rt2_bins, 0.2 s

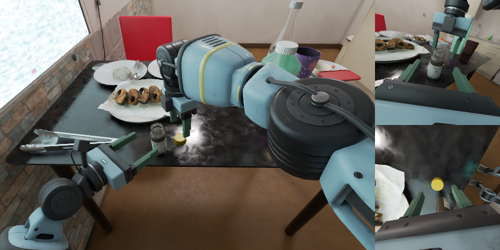R 650 30 70, 1 -1 -100, -86 -52 0, 68. L 569 127 72, 76 -64 -8, -65 -76 0, 80. Camera 228 1 462, 73 1 -68, 1 -100 0

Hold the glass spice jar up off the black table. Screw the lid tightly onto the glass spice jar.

0 128 129 119 128 128 128 97 137 121 121 128 128 128 69
